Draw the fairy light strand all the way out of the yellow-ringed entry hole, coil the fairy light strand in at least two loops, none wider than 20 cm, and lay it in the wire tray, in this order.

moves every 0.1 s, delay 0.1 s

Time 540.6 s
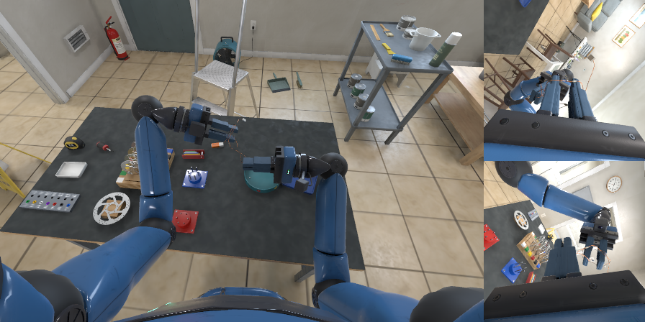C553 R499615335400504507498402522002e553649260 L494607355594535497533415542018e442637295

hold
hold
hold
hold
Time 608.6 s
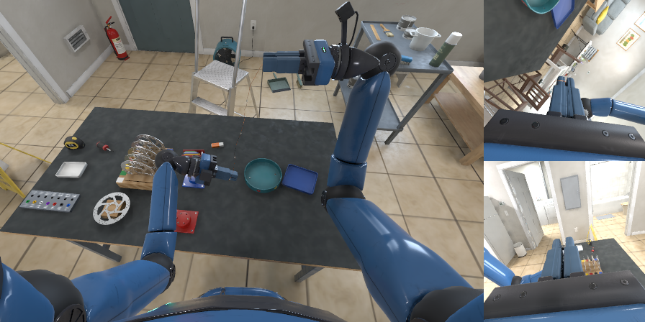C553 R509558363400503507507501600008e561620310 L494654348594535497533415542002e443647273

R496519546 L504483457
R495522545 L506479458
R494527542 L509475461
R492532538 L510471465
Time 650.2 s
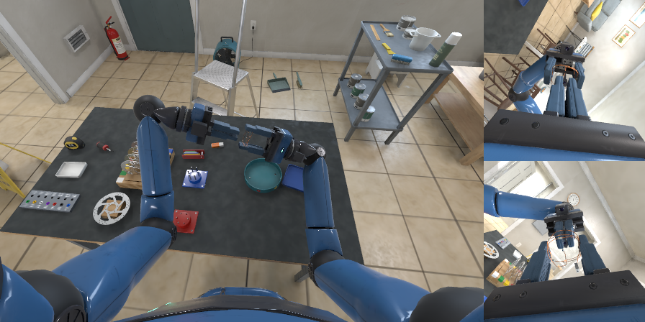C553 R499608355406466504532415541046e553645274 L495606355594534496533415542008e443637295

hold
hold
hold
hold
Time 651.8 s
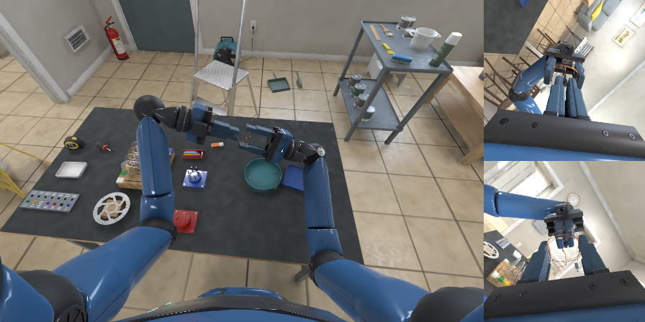C553 R499608355406466504532415541046e553645274 L495606355594534496533415542008e443637295

hold
hold
hold
hold
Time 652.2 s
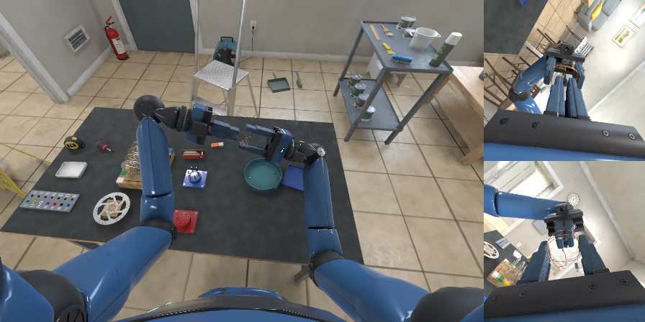C553 R499608355406466504532415541046e553645274 L495606355594534496533415542008e443637295

hold
hold
hold
hold
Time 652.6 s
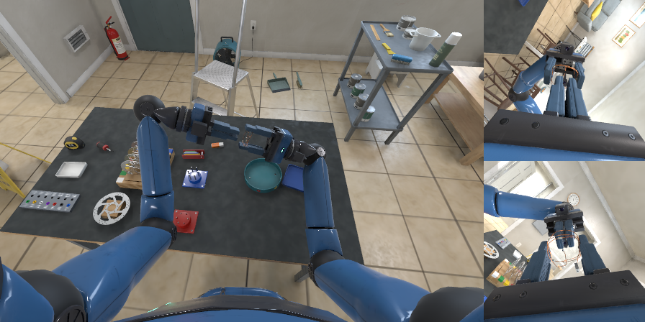C553 R499608355406466504532415541046e553645274 L495606355594534496533415542008e443637295

hold
hold
hold
hold
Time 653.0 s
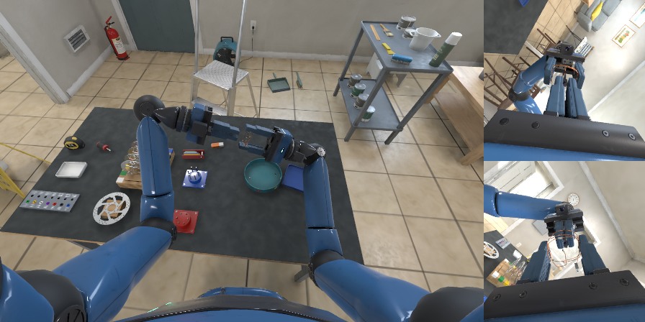C553 R499608355406466504532415541046e553645274 L495606355594534496533415542008e443637295

hold
hold
hold
hold
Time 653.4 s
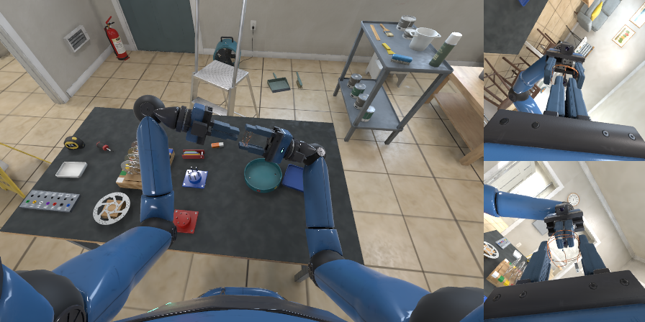C553 R499608355406466504532415541046e553645274 L495606355594534496533415542008e443637295

hold
hold
hold
hold
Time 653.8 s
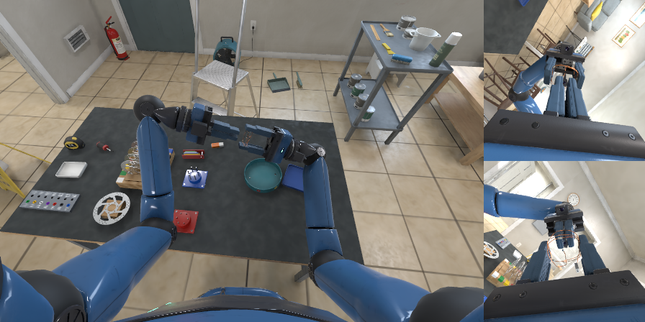C553 R499608355406466504532415541046e553645274 L495606355594534496533415542008e443637295

hold
hold
hold
hold
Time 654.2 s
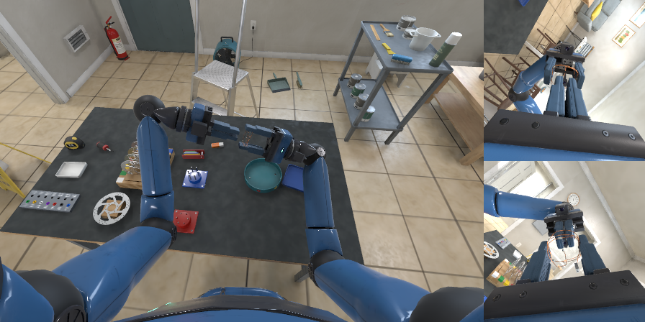C553 R499608355406466504532415541046e553645274 L495606355594534496533415542008e443637295

hold
hold
hold
hold
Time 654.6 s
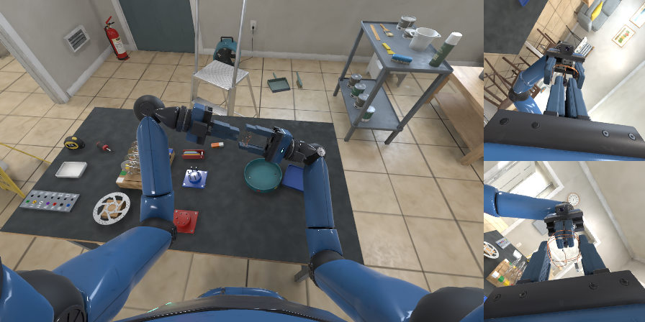C553 R499608355406466504532415541046e553645274 L495606355594534496533415542008e443637295

hold
hold
hold
hold
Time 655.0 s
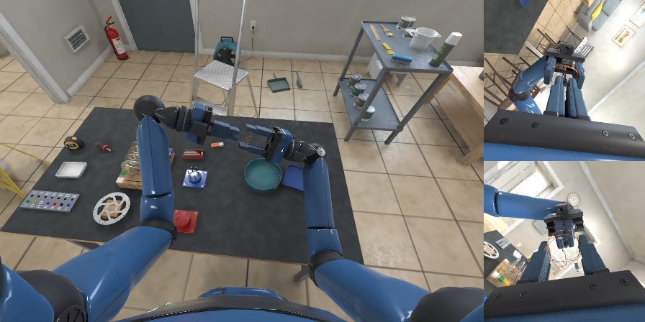C553 R499608355406466504532415541046e553645274 L495606355594534496533415542008e443637295

hold
hold
hold
hold
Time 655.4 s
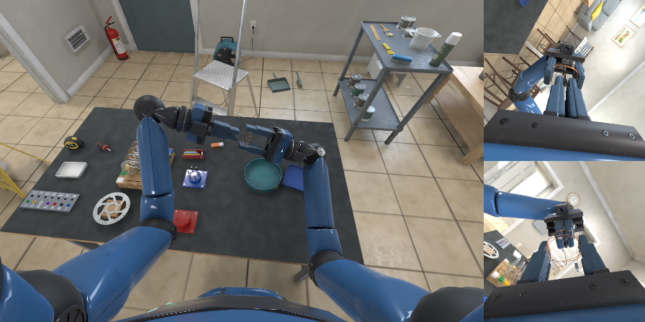C553 R499608355406466504532415541046e553645274 L495606355594534496533415542008e443637295

hold
R507511503500501492500
R515522507501501484500
R518525509501502482500
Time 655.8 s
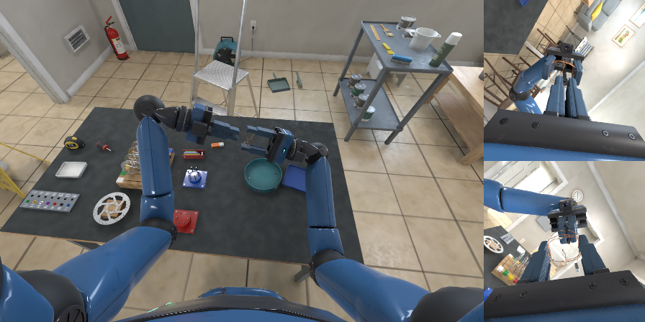C553 R501611356404474505526412541046e553645275 L495606355594534496533415542008e443637295

R518525509500502482500
R518526508500502481500
R518526508500502481500
R518525509500502481500
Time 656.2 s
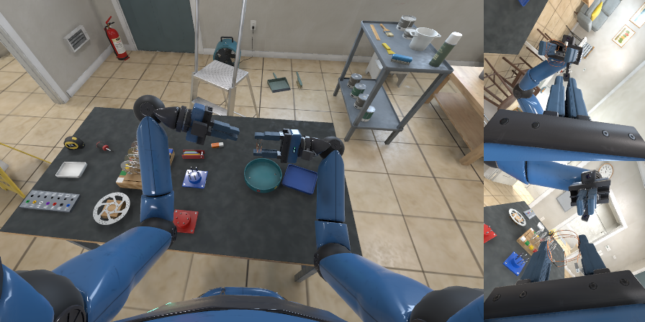C553 R509623359400502507502408540046e556643278 L495606355594534496533415542008e442637295

R518525509500502481500
R519525508500502482500
R519525508500502482500
R520525508500502481500
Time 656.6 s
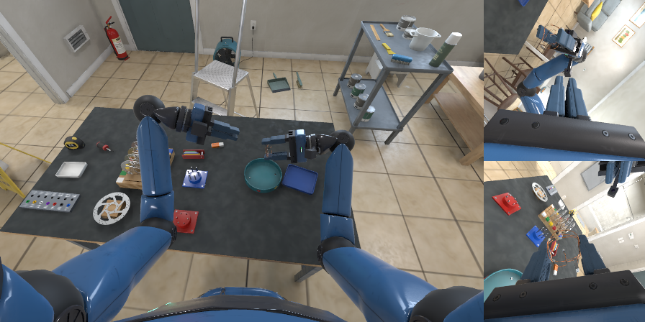C553 R517634363405529510478412541046e559641282 L495606355594534496533415542008e443637295

R520524509500502481500
R520525509500502481500
R520525508500502481500
R521524508501502482500
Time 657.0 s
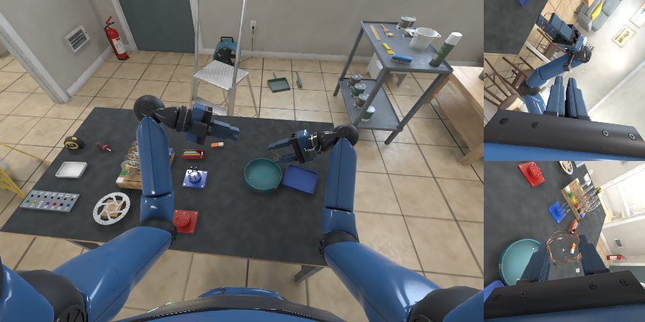C553 R526645367417555513455421542046e560640285 L495606355594534496533415542008e443637295

R521524508501502482500
R521524508500502481500
R521524508500502481500
R522523508500502481500
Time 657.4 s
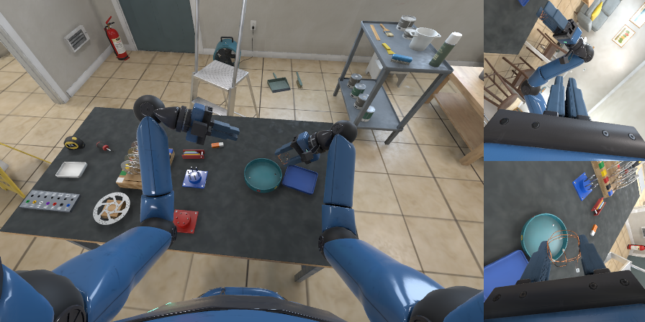C553 R535656371436575515436437543046e560639287 L495606355594534496533415542008e443637295

R522523508500503481500
R523525509500503481500
R525527509500502481500
R524528508500502482500
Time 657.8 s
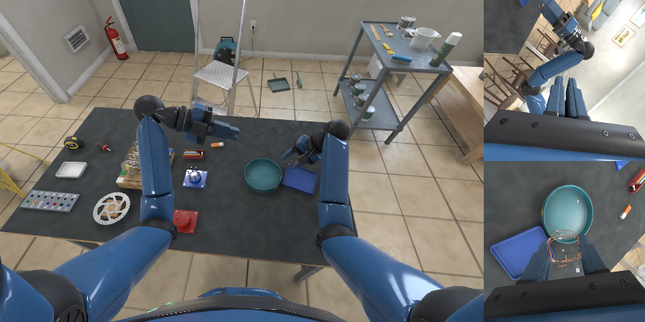C553 R544666374457589517424454546046e559638289 L495606355594534496533415542008e443637295

R523529507501502482500
R522530505501502481500
R521530504500502481500
R518529504500502483500
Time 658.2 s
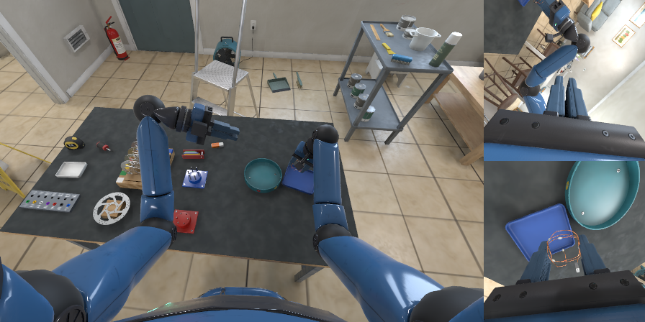C553 R555679377483597518415477548046e557638289 L495606355594534496533415542008e443637295

R516528503501502486500
R514526502501501488500
R512521501500501490500
R507512501
